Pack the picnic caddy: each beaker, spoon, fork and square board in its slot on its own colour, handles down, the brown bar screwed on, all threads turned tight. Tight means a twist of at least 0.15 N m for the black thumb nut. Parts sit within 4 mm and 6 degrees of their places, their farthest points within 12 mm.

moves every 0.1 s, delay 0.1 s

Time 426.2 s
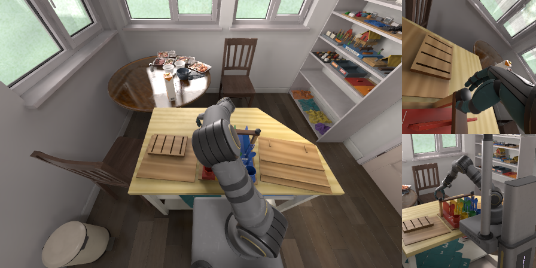C552 R501640375501600500416501554035t513516605i518563606m503563605e508561295 E500552

R503501499499432500500
R503501498499439500500
R503501499499449500500
R502500499499468501500
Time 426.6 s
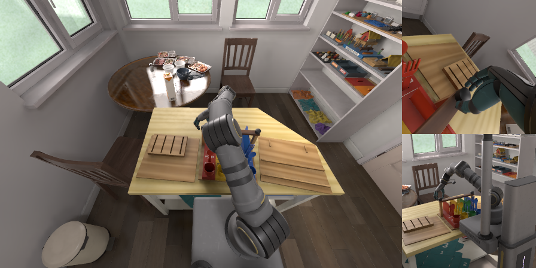C552 R501640375501600500402501478035t513516605i518563606m503563605e514572310 E500552

R501500499500484501500
R501499499500495500500
hold
hold
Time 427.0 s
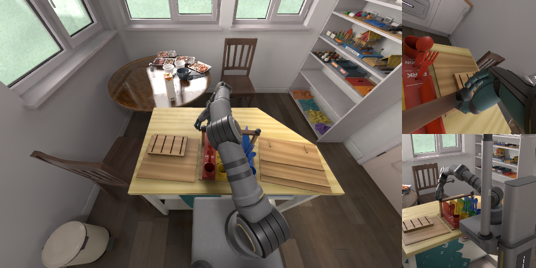C552 R502640375500600500413500451035t513516605i518563606m503563605e516578314 E500552

hold
Rt500506500i500494500m500495500
hold
Rt500506500i500494500m500495500
Rt500502500m500499500
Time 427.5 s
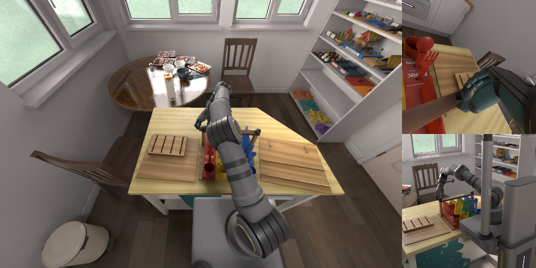C552 R502640375501600500413500452028t513519605i518559606m503560605e516578314 E500552

R500500500t500504499i500497499
hold
R500500500500507500500t500506499i500496499m500498500
R500499500500521500500
R500499500500537500500t500505499
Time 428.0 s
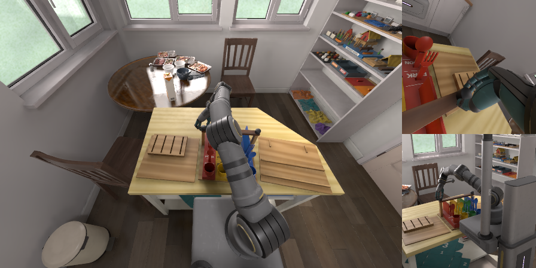C552 R502641375501600500409500459023t513521605i518557605m503558605e515577313 E500552

R500499500501552500500
R500499500501560500500e483464462
R500499500500565500500
R500499500500566501500
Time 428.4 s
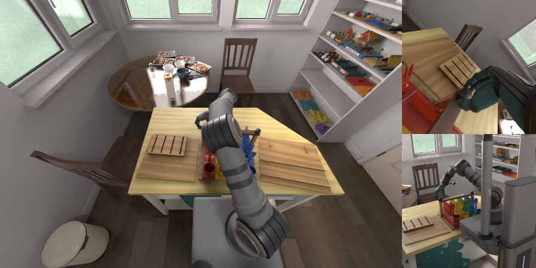C552 R501641375501600500401501512023t513520605i518556605m503557605e512568305 E500552

R500499501500566501500
R501499500500562500500
R501499501500555500500
R501499501501541500500
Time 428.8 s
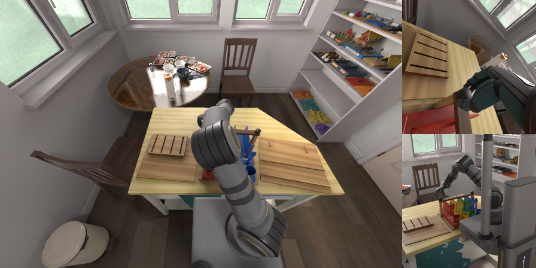C552 R501641375500600499436501577023t512521604i518556605m503557605e507559291 E500552

R501499501501523500500
Rt502505499
R501499501500502499500
hold
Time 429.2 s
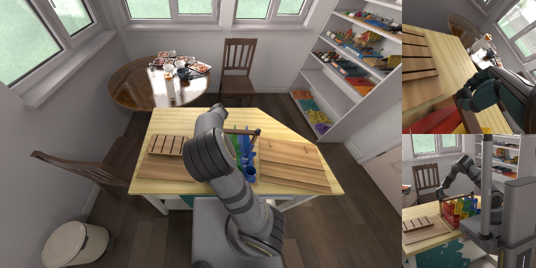C552 R502640375499600500459500591023t512521604i518557605m503557605e503557284 E500552

hold
hold
R500499500500509500500e490504494
R501500500500519500500t502507499i500496499m500499499
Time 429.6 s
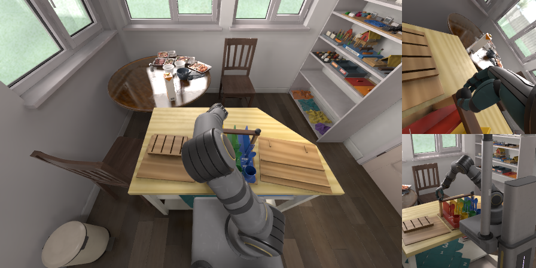C552 R502640375500600500461500592023t513521604i518557605m503557605e502558284 E500552

R501500500500530500500
R501500500500536500500
R500499501500536500500t501508499i499494499
R500499501501532500500t501508498i499492498m500498500
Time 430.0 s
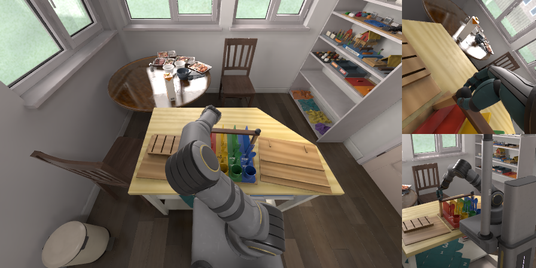C552 R502641375500600499497501600022t513522604i518557606m503557605e492565278 E500552

R500499501501521500500t501510498
hold
Rt502509498
hold
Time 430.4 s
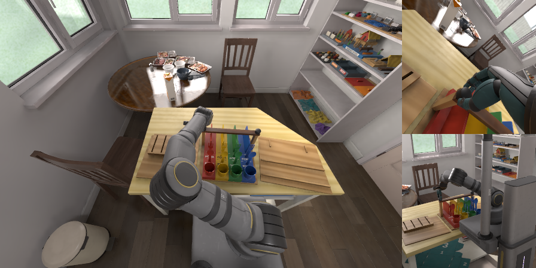C552 R502641375500600500516500599022t512522605i518556605m503556605e486571276 E500552

hold
Rt502507498i500495498
R501499501500498500500t501502500i500498500m500499500
R501499500500497500500t500499500i500501500m500501500
R501499500500495500500t500499500i500501500m500502500
R501500500499492501500t500499500i500502500m500503500
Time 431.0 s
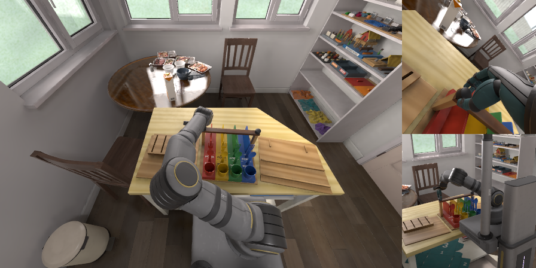C552 R502641375500600500514500599024t512520605i518558606m503557605e487570276 E500552

R501500500499488501500t500498500i500502500m500503500
R502500500499478500500t500495500i500505500m500505500
R501500500500467500500
R502500500500452500500
